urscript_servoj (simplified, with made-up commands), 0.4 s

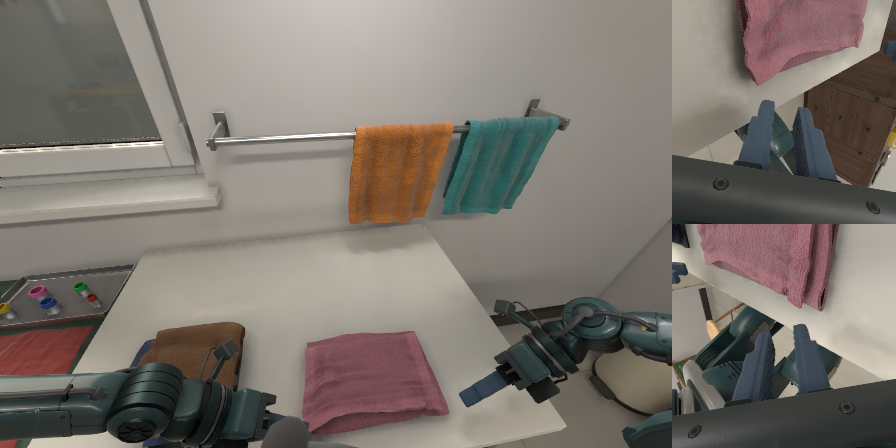R joints 47 92 -85 121 -51 48 -20, 255 -258 857, -8 74 -67, 24 -64 -73, 18. L joints 73 51 -114 131 68 -24 64, 255 28 853, -7 -74 -67, -23 -64 73, 18. Torso joints 397. Base. Camera 115 -14 1339, 79 -12 -60, -15 -99 0
right: servoj([0.8196, 1.5989, -1.4904, 2.1077, -0.8825, 0.8382, -0.3404])
right: rq_move(213)
left: servoj([1.2725, 0.8975, -1.9962, 2.2951, 1.1919, -0.4122, 1.1173])
left: rq_move(213)
set_torso([0.397])
set_base([0.000, 0.000, 0.0000])

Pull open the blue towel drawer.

right: servoj([0.8617, 1.7092, -1.4451, 2.1444, -0.8127, 0.8938, -0.4108])
right: rq_move(193)
left: servoj([1.3961, 1.0039, -2.0152, 2.4005, 1.2284, -0.4386, 1.0835])
left: rq_move(193)
set_torso([0.395])
